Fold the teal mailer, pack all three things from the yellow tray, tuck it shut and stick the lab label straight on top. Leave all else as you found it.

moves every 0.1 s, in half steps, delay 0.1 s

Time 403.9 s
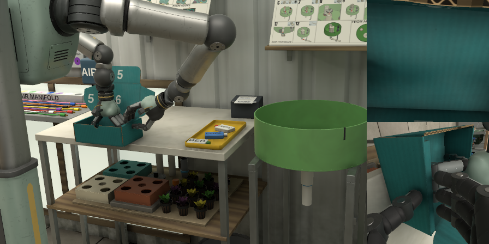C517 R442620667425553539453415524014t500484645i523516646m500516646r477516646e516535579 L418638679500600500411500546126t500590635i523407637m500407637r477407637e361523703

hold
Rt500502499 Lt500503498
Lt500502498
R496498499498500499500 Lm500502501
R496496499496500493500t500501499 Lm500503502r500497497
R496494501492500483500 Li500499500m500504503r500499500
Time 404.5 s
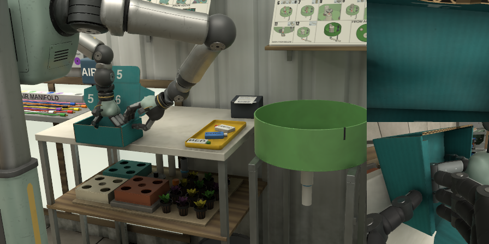C517 R442620667425554539452416525014t500484644i523516646m500516646r477516646e516535579 L418638679500600499411500546126t500590635i523407637m500407637r477407636e361523702

R496492501485500473500t500501500
R498490500482500465500e502460543 Lt500503498i500499500r500500501
R498490499481500461500t500500501e498458554 Li500501501r500501501
R498490500480500459500t500499500 Lt500502498
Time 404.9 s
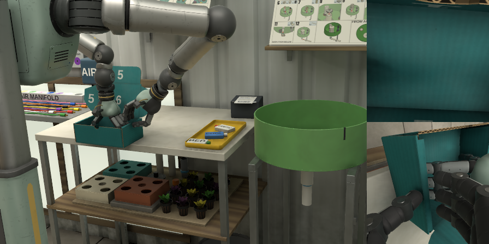C517 R442619667438572532436430534014t500484644i523516646m500516646r477516646e517530584 L418638679500600500412500547126t500591634i523408638m500410638r477408638e362523702

R496488501480498459500t500498500 Li500502501r500501500
R496490501481498461500t500498500 Li500504502m500505503r500503502
R496490501481500461500 Li500503502r500503502
R496490501481500461500 Li500503502r500503502
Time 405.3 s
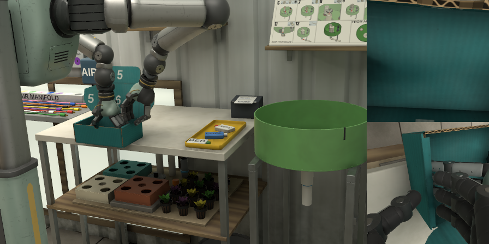C517 R442617667465592518418461542016t500483645i523516646m500516646r477516646e512520603 L418638679500600500412500547126t500592632i523411640m500412640r477411640e361523702

R496490501481500461500 Li500504502
R494490501480500459500 Li500504503m500504502
R493490504480500459500e424464606
R495494503485500469500e429470584 Li500504503m500503502
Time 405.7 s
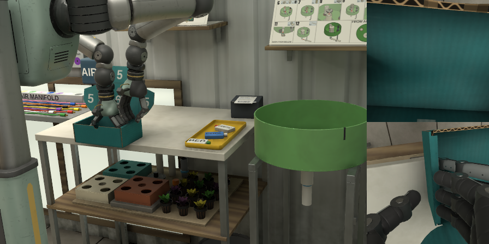C517 R442616667489599506412488546016t500482645i523516646m500516646r477516646e504515619 L418638679500600499411500547126t500592632i523413641m500414641r477412640e361523703

R496504501490500484500 Lr500501501
R499516496 L498502499502500501500
R501520496 Li500504502
R500518498 Lt500501499r500502501
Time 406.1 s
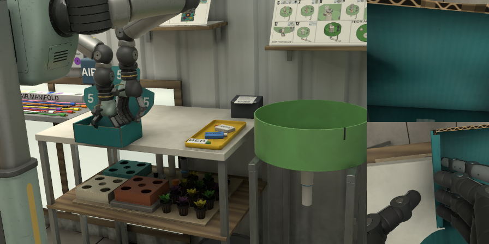C517 R442617668500600500411500546015t500482645i523515646m500515646r477515646e495512630 L418637679501600500411501546126t500592632i523414642m500415642r477413641e361523703

R501524498i500501501m500501501r500501501 Lr500503502
R501528496 Li500501500
R503530495i500503502m500503502r500503502 Li500499500
Ri500505503m500504503r500504503
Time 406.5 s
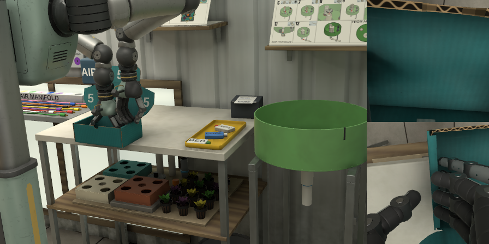C517 R441618668499600501411499546012t500482645i523512644m500512644r477512644e495513630 L418637679501600500411501546126t500593631i523416643m500415642r477414642e361523703

Ri500506504m500506504r500506504
Ri500507505m500507505r500507505
Ri500508505m500508505
R507530494497500497500i500509505m500509505r500508505
R506524492t500496500i500514504m500514504r500513504 L498500500r500501501
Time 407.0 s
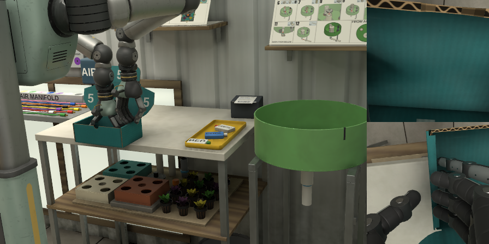C517 R441618668499600501411498546012t500482645i523512645m500512645r477512645e495513630 L418637679501600500411501546126t500593632i523415642m500415642r477414642e361523703

R506508490t500493500i500519504m500519504r500518504 L498494500m500501500r500501500
R509482488t500490500i500524503m500523503r500523503 L500484500m500499500r500501500
R516448480t500489500i500526501m500525501r500525501 L500472502504504501500t500501500m500499500r500499499
R532422470t500488501i500511499m500511499r500513499 L499468506509510496500t500499502i500501500m500502501r500498499
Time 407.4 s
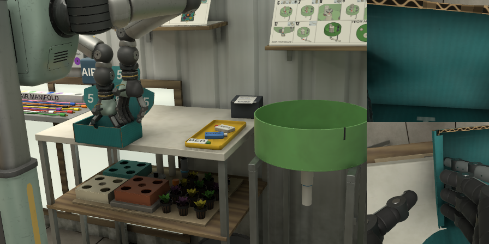C517 R443616667500600500411500546033t500477645i523527648m500527648r477527648e496512629 L418636679500600500411500546126t500593632i523416643m500415642r477418644e361522703

R556428456t500488500i500503498m500504498r500504498 L503478512514518491500t500492508i500504502m500507503r500499500
R573442450t500490500e549452419 L506490519516520490500r500501500
R581452452e543444412 L513496528513514493500t500490508i500502500m500505502r500503501
R585452458e538456409 L516500535507506496500t500490506i500497498m500504501r500505501
